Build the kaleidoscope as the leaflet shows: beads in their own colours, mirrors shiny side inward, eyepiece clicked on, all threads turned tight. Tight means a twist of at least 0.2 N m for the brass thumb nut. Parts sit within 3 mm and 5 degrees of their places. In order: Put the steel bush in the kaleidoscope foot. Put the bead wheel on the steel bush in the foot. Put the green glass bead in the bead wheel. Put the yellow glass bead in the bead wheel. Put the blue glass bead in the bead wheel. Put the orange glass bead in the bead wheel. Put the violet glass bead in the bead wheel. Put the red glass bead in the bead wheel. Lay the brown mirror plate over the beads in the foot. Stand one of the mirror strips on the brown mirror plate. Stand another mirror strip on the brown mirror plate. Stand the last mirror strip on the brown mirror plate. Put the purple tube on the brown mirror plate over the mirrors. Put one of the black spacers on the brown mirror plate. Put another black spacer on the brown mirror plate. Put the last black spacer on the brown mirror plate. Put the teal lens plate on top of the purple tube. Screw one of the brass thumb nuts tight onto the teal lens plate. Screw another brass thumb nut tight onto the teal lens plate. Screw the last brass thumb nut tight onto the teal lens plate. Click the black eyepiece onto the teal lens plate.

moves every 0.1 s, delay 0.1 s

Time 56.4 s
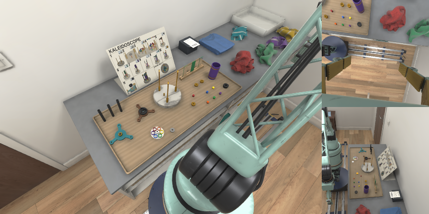C554 R674617415500600500579500561176e604467346

hold
B500503498
B500510494
B500520488
B499531482
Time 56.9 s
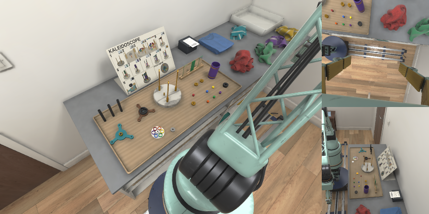C554 R674617415500600500579500561176e604467347

B499540477
B498548472
B496555468
B495560465
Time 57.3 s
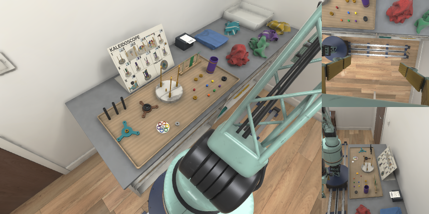C554 R674617415500600499579501561176e605467349

B494563463
B492564463
B489563463
B487561463
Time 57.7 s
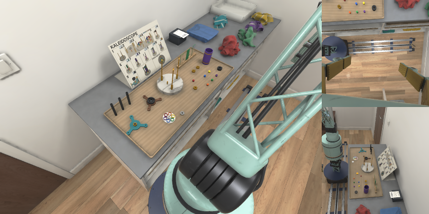C554 R674617415500600500579500561176e605467350

B487557465
B488552469
B488544473
B488536477
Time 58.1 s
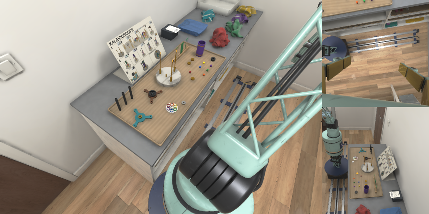C554 R674617415500600501579500561176e605467349

B491528482
B494519489
B496509495
hold
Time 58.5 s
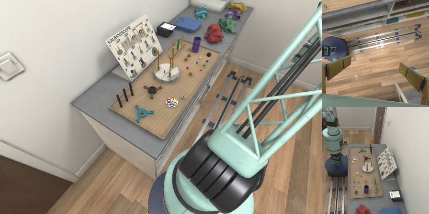C554 R674617415500600501579500561176e604467346

hold
hold
hold
hold
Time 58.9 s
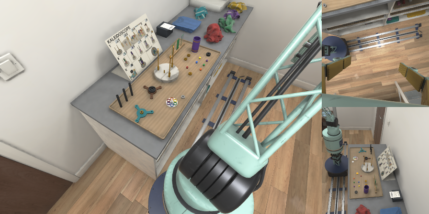C554 R674617415500600500579500561176e604467346

R498494500
R493489500500500500460
R478490499500499500460
R462497499500499500460
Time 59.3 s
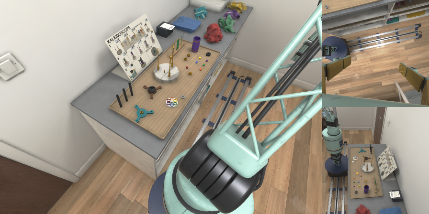C554 R672614415500600500579500561176e602466345

R449503498500499500500
R441508498500499501460
R439511498499498501460
R439513498499498501460
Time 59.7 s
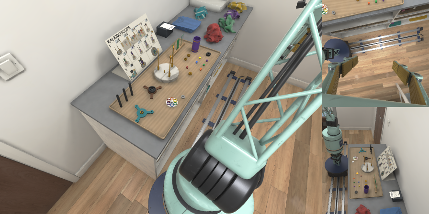C554 R649616414501600501578499562135e590459343

R439515497499498502460
R440516497500499502460
R440516498500499502460
R440517498500499503460
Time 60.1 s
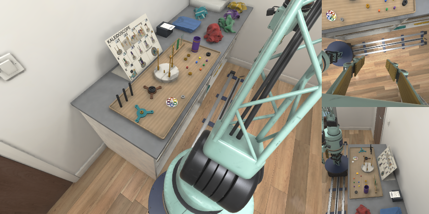C554 R623623413502600500577498564080e577454343

R440518498500499503469
R441519498500498502500
R440520499
R441520498500499503500
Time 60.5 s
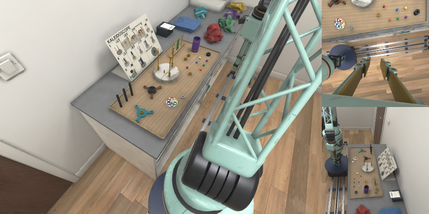C554 R597631412503600500575498566042e566452346

R441521498500499503500
R442522498500499503500
R442523499500499503500
R442523499500499503500
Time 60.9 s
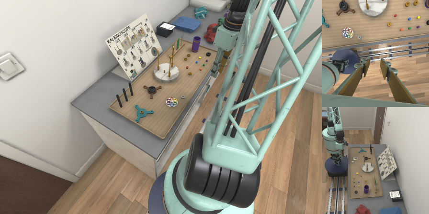C554 R571640411502600500575498567042e555453352

R442524498
R444526498500499502500
R448527498
R453526499500499503500
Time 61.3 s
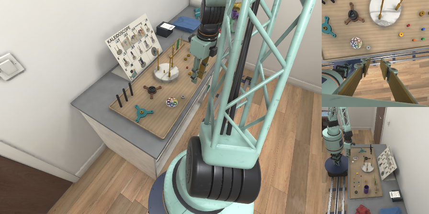C554 R547651410503600500574498568042e542457362

R465523499
R478518500
R490512500
R496507500
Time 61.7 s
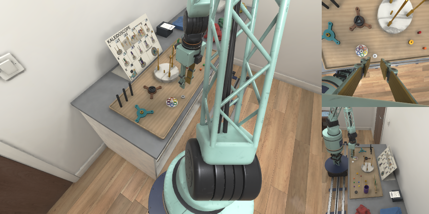C554 R533660410502600500573499568042e532463371

hold
R500501501
hold
hold
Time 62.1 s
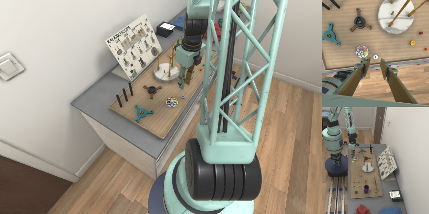C554 R533661410500600500573500568042e533464373

hold
hold
R500502500
R500508500e500508500
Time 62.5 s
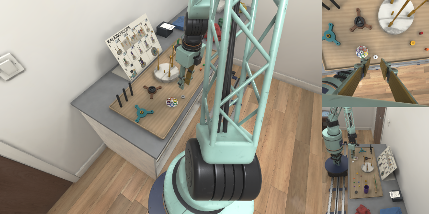C554 R533661410500600500573500568042e533464373

R500517500e500517500
R500523500e500523501
R500526500e500524504
R500524500e500523503
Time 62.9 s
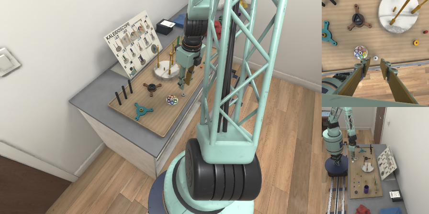C554 R533662410500600500573500568042e533464373

R500521500e500521500
R500517499e500518496
R500511500e500513493
hold
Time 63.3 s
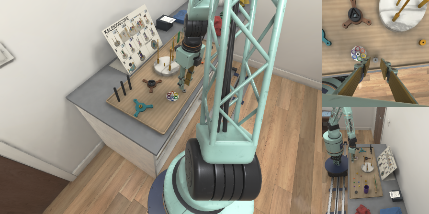C554 R533662410500600500573500568042e533464374

hold
hold
hold
hold
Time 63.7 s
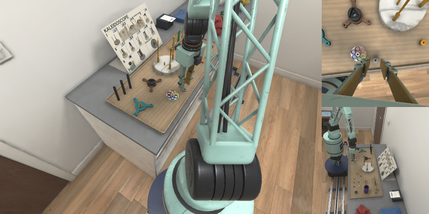C554 R533661410500600500573500568042e533464372

R501508499
R502516498
R503520498
R502518498
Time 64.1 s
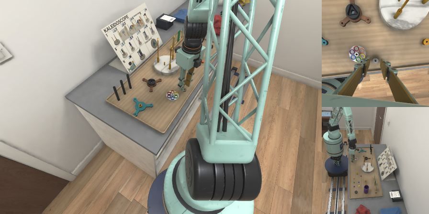C554 R534665410500600500573500568042e533466375

R501513499
R500506500
R500501500
R500500500
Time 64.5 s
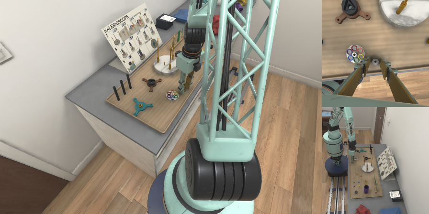C554 R534670409500600500573500568042e534471381

R500500500500500500477
hold
hold
hold
hold
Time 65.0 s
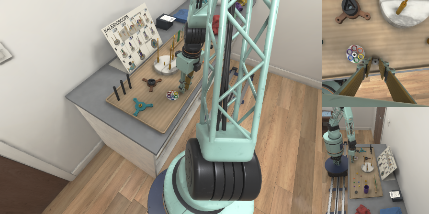C554 R534670409500600500573500568025e534471381

hold
hold
hold
R500493500
R500484500
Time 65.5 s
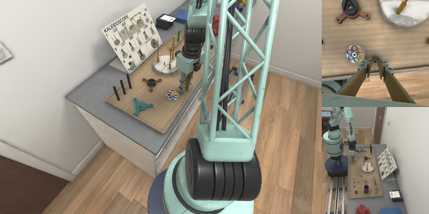C554 R534670409500600500573500568024e534471381

R498469503
R495458509
R490450516
R486449523
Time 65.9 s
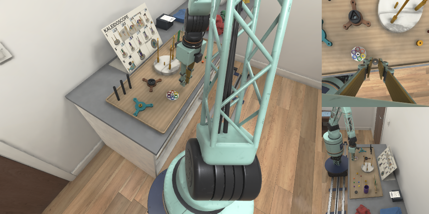C554 R533655412500600501573500568024e533462370

R483451528
R481453532
R480456536
R478458538
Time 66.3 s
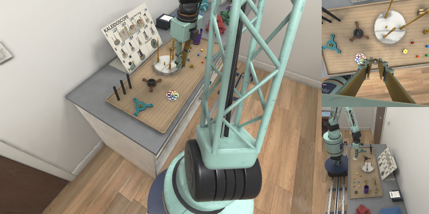C554 R525633424501600500573500568024e529454356

R477462540
R475466542
R473472545
R473480546
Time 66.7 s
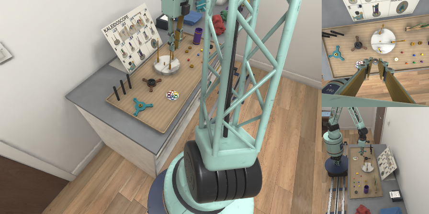C554 R515617441501600499573500568024e524453354

R475496542
R480514535
R487535523
R493550512
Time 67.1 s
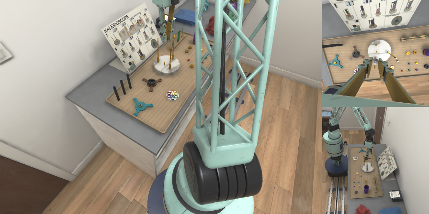C554 R505618458501600498573501568024e519460365

R498558504
R500559501
R500553500
R500544500
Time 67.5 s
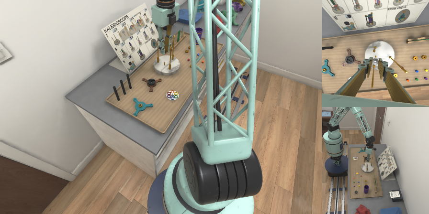C554 R504642459500600499573501568024e517470379

R500531499
R500520500
R500510500
R501505500
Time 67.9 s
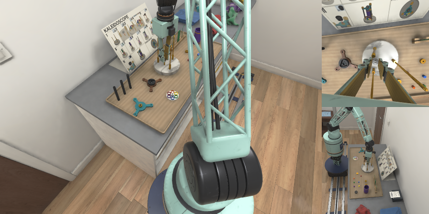C554 R504654459500600500573500568024e515477386

R500502500
hold
R500500500
hold
hold
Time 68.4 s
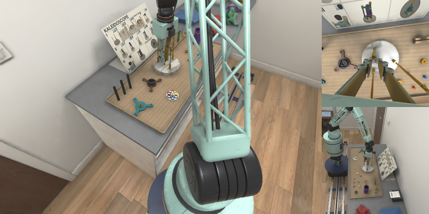C554 R504655459500600500573500568024e515477387

hold
R500503500500501500500
R500505500
R500507500
R500506500
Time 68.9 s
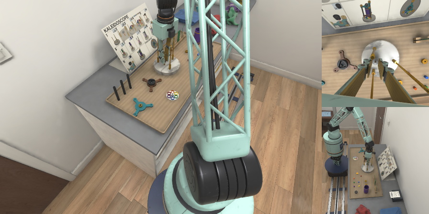C554 R504656459500600500574500567024e515478388

R500508500
R500510499
R500511500
R500510500
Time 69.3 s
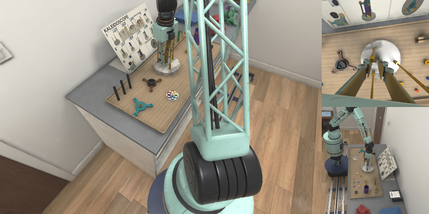C554 R504660459500600500574500567024e515480390

R500507500
hold
R500501500
hold
hold
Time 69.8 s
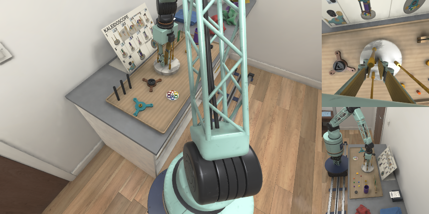C554 R504662459500600500574500567024e515482392

R500501500500500500510
hold
hold
hold
hold
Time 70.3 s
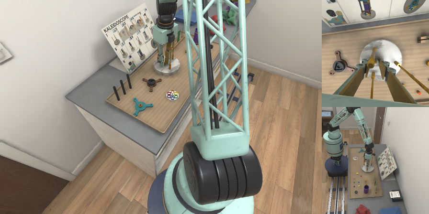C554 R504663459500600500574500567034e515482392

hold
R500492500
R500482500
R501466499
R500454500
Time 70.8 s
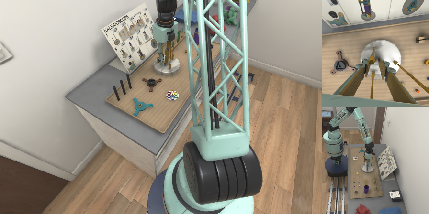C554 R504659459500600500574500567034e515480389

R500444500
R500441500
R500439499
R501441496499501500500
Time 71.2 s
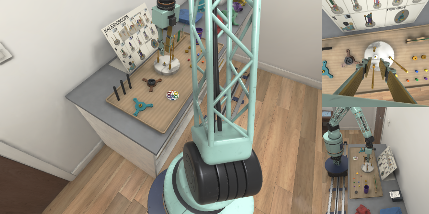C554 R504636459500600501574499567034e517468376

R503450486499505500500
R505463473498510500500
R507483458498515500500
R509502448499518500500
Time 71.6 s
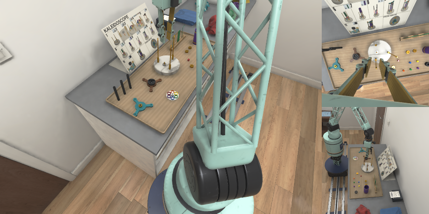C554 R506615453500600501579500562034e520457360

R511517445499519500500
R510526447498518500500
R509533450498516500500
R509537452498514500500
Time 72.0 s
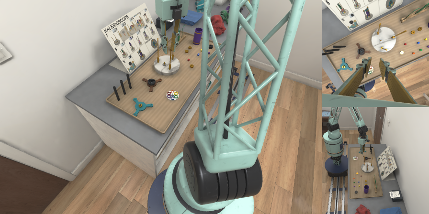C554 R510620431499600502593500538034e522450348

R509540455498512500500
R508543458498511499500
R507546461498509499500
R506547466499506500500
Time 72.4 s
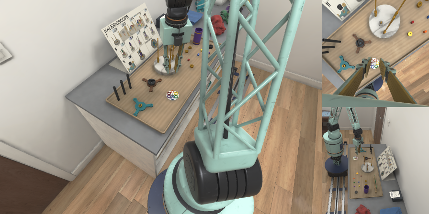C554 R514638411500600501598500519034e522451351

R505545475499503500500
R503539484
R502529492
R501519497
